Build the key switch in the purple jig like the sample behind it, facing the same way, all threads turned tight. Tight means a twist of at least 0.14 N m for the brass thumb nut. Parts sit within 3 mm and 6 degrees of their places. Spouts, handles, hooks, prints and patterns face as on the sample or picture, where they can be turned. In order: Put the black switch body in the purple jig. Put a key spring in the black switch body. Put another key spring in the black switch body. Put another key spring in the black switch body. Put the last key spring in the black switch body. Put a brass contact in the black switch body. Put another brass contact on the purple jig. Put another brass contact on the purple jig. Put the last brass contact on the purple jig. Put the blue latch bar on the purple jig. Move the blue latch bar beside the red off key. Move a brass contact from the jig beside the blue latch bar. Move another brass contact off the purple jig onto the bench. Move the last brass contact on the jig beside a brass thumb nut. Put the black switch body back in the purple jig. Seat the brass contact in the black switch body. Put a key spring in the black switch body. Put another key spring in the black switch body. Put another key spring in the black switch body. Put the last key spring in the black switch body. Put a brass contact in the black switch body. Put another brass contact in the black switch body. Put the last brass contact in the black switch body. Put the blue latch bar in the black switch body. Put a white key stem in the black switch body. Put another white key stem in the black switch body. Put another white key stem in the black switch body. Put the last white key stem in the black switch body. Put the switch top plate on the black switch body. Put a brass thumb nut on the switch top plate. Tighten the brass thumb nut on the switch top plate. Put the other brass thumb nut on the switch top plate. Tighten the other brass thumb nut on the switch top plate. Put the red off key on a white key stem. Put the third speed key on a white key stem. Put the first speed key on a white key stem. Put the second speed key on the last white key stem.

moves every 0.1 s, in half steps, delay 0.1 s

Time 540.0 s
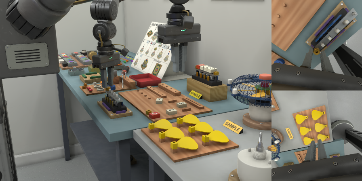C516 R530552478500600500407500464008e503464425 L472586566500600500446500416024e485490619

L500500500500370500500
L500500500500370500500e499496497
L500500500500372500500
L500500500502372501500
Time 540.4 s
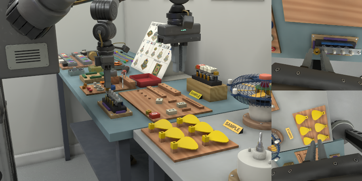C516 R530552478500600500407500464008e503464425 L472586566500600500531500405024e485490619

L498500499502372501500
L500500500500372500500
L500500500501370498500e500498496
L499500502500370500500
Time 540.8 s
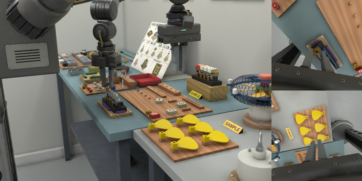C516 R530552478500600500407500464008e503464425 L472586566500600500593500464024e485490619

L498500499500376500500
L500508500500398500500e501506498
L500516500500424500500e503510495
L500514500500456500500
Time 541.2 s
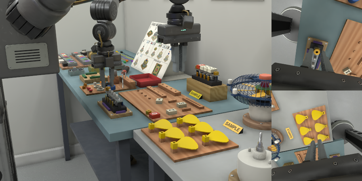C516 R530552478500600500407500464008e503464425 L471586566500600500589500545024e485490619

hold
L500502500
hold
hold
L499498502500500500476
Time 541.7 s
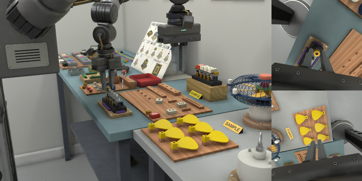C516 R530552478500600500407500464008e503464425 L472588566500600500579500561024e486492618

hold
L500500500
hold
L500500500500528500500
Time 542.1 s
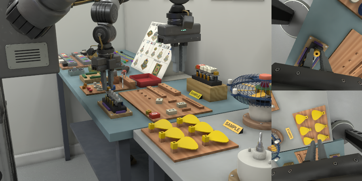C516 R530552478500600500407500464008e503464425 L471588566500600500579500561019e486492619

L500500500500576500500
L500500500500612500500
L500502500500626500500e500498500
L500502500500628500500
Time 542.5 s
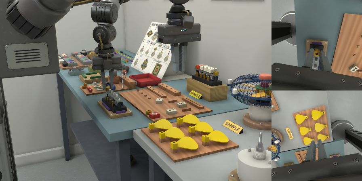C516 R530552478500600500407500464008e503464425 L472588566500600500599500512019e486492619

L500502500500630500500
L500502500500630500500
L500502500500630500500e501498498
L500502500500632500500
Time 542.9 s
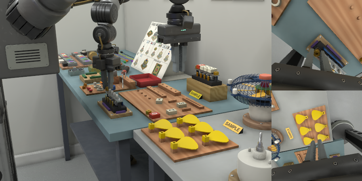C516 R530552478500600500407500464008e503465425 L472588566500600500571500430019e486492619

L500502500500630500500
L500502500500628500500
L500502500500628500500e500498500
L500502500500630500500
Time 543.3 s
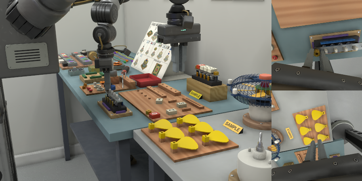C516 R530552478500600500407500464008e503464425 L472588566500600500490500400019e486492619

L500502500500630500500
L500502500500630500500
L500502500500630500500e501500498
L500502500500630500500
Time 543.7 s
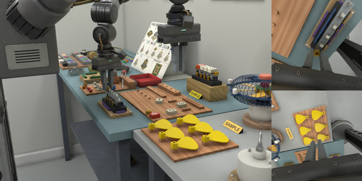C516 R530552478500600500407500464008e503465425 L472588566500600500416500446019e486492619

L500502500500630500500
L500502500500630500500e500498500
L500502500500630500500
L500502500500630500500
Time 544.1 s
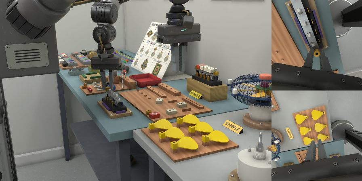C516 R530552478500600500407500464008e503464425 L472588566500600500405500532019e486492618

L500502500500630500500
L500502500500630500500e500498500
L500502500500630500500
L500502500500602500500
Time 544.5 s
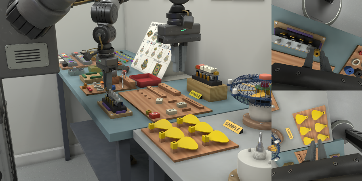C516 R530552478500600500407500464008e503464425 L471588566500600500466500594019e486492618

L500502500500556500500
hold
hold
hold
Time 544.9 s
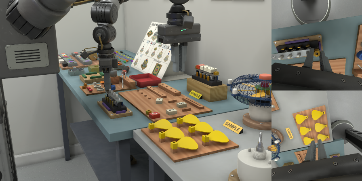C516 R530552478500600500407500464008e503464425 L471588566500600500501500600019e486492618

L500502500500500500510
L500502500500500500505
hold
hold
L500492500500486500500
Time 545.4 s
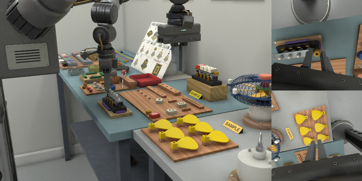C516 R530552478500600500407500464008e503464425 L472589566500600500501500600024e486492618

L500482500500464500500
L500480500500436500500
L500488500500408500500e497484501
L499496502500388500500e498490499
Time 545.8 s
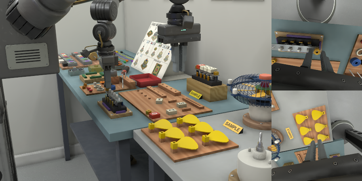C516 R530552478500600500407500464008e503464425 L472586566500600500471500596024e485490619

L499500502500380500500
L500500500500380500500
L500500500500380500500
L500500500500382500500e500498500
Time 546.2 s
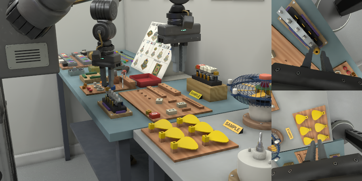C516 R530552478500600500407500464008e503464425 L472586566500600500410500544024e485489619

L498500499500382500500
L500500500500382500500
L500500500500380500500
L500500500500380500500e499496497
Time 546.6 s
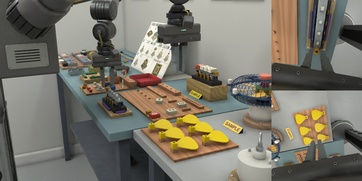C516 R530552478500600500407500464008e503464425 L472586566500600500407500464024e485489619

L500500500500382500500
L499500502500380500500
L500500500500380500500
L500500500500380500500e499498497
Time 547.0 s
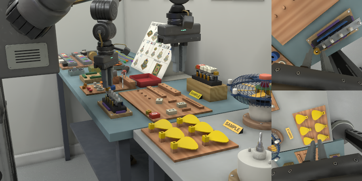C516 R530552478500600500407500464008e503464425 L472586566500600500463500407024e485489619

L500500500502380501500
L499500502502380501500
L500498500500380500500
L500500500500380500500e499496497
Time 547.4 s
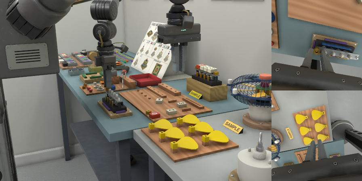C516 R530552478500600500407500464008e503465425 L472586566500600500543500410024e485489619

L500500500500380500500
L500500500502382501500
L498500499500382500500
L500500500500382500500
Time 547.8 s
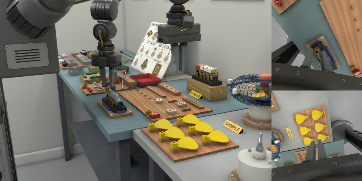C516 R530552478500600500407500464008e503464425 L472586566499600500595501470024e485489619

L499500502500380500500e498496499
L499506502502392501500
L498514499502414501500
L498518499500444500500
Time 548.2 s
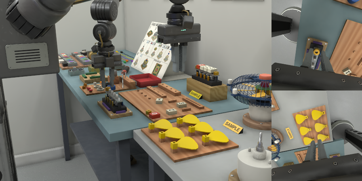C516 R530552478500600500407500464008e503464425 L472586566499600500589500545024e485489618

L500512500500474500500
hold
hold
hold
L500498500500500500476
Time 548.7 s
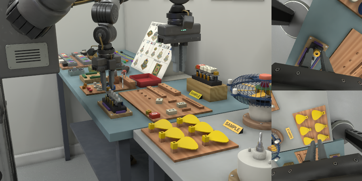C516 R530552478500600500407500464008e503464425 L471588566499600500580501560024e486491618

hold
hold
hold
hold
hold
